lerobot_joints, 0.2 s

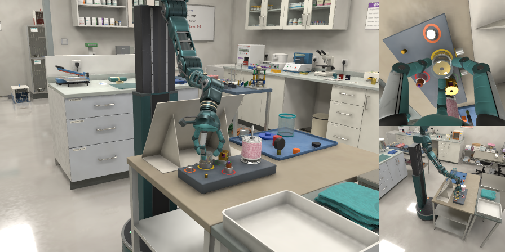R joints 16 39 48 -26 -56 -136, 605 -198 92, -1 0 -100, -62 78 1, 50, tips 0 -32 153, 28 16 153, -30 17 153. Torso joints 830. Base. Camera 1515 -916 508, -79 56 -26, 57 82 1
{"j1.pos": 16.5, "j2.pos": 39.3, "j3.pos": 47.8, "j4.pos": -26.5, "j5.pos": -55.9, "j6.pos": -136.1, "grip.pos": 34, "thumb_x.pos": 0.0, "thumb_y.pos": -32.3, "thumb_z.pos": 152.9, "index_x.pos": 28.3, "index_y.pos": 16.3, "index_z.pos": 153.1, "middle_x.pos": -29.9, "middle_y.pos": 17.2, "middle_z.pos": 152.7, "t1.pos": 829.8, "forward.pos": 0.0, "left.pos": 0.0, "turn_left.pos": 0.0}

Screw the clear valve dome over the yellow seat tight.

{"j1.pos": 19.1, "j2.pos": 36.5, "j3.pos": 53.0, "j4.pos": -10.4, "j5.pos": -50.7, "j6.pos": -163.8, "grip.pos": 29, "thumb_x.pos": 0.0, "thumb_y.pos": -27.8, "thumb_z.pos": 152.9, "index_x.pos": 23.9, "index_y.pos": 13.9, "index_z.pos": 153.1, "middle_x.pos": -26.4, "middle_y.pos": 15.3, "middle_z.pos": 152.7, "t1.pos": 829.9, "forward.pos": 0.0, "left.pos": 0.0, "turn_left.pos": 0.0}
